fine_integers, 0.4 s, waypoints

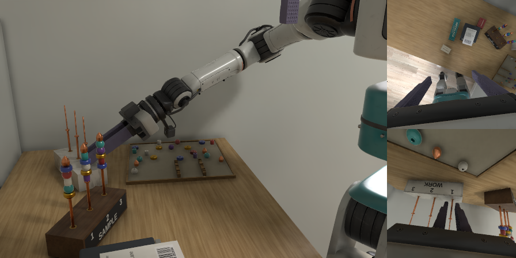R 410 -620 72, 83 -24 -50, 27 96 0, 22. L 370 -51 403, 0 0 -100, 0 -100 0, 128. Base. Camera 770 158 416, -63 -71 -32, -75 66 0
40986,-61960,7195,2885,20759,-1654,2172,36952,-5119,40337,31406,22,9,12800,0,0,0

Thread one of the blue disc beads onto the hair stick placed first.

38242,-61184,8864,2877,20757,-1653,2171,36946,-5112,40335,31407,21,10,12800,5,2,-3
